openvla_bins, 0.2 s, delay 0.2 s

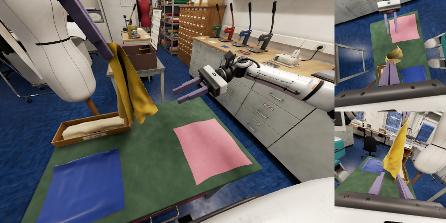R 44 -63 445, -91 41 8, -29 -75 59, 43. L -157 -153 290, 24 53 81, 29 76 -59, 2. Base. Head -17 43. Camera 1298, 0 -73 -68

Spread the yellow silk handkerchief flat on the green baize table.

128 128 128 128 128 128 86 128 128 128 128 128 128 1 128 128 128 128 128
